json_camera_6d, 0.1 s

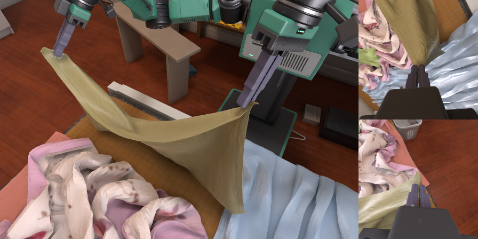R -319 -182 578, -59 69 41, -49 -72 49, 3. L 116 -35 380, -27 75 61, 83 -13 54, 3. Camera 766, 0 -61 -79
{"right": {"position": [-0.319, -0.182, 0.578], "rotation": [-0.639, -0.089, -0.764, -0.492, -0.717, 0.495], "gripper": 0.003}, "left": {"position": [0.116, -0.035, 0.380], "rotation": [-0.479, -0.653, 0.587, 0.835, -0.130, 0.535], "gripper": 0.003}}

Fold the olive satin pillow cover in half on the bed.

{"right": {"position": [-0.362, -0.214, 0.566], "rotation": [-0.644, -0.227, -0.731, -0.380, -0.734, 0.563], "gripper": 0.005}, "left": {"position": [0.113, -0.017, 0.369], "rotation": [-0.384, -0.642, 0.664, 0.877, -0.029, 0.479], "gripper": 0.004}}
